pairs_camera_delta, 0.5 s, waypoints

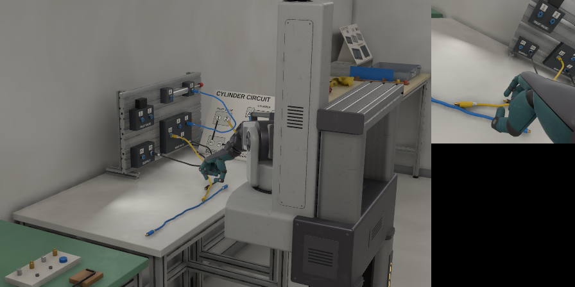R -17 141 2336, -16 98 8, -80 -18 57, 10, tips 17 27 104, 17 69 106, 6 36 87, -9 31 79, -18 32 70. Base. Camera 809, 0 -96 -27

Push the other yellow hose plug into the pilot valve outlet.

position x=+28 y=+20 z=-3 rotation rx=-1.2 ry=-9.1 rz=-2.7 grip=-1 thumb thumb_x=+1 thumb_y=+0 thumb_z=+0 index index_x=+0 index_y=+0 index_z=-1 middle middle_x=+0 middle_y=-1 middle_z=+0 ring ring_x=+0 ring_y=+0 ring_z=+0 little little_x=+0 little_y=+0 little_z=+0 | base forward=+0 left=+1 turn_left=+0.0
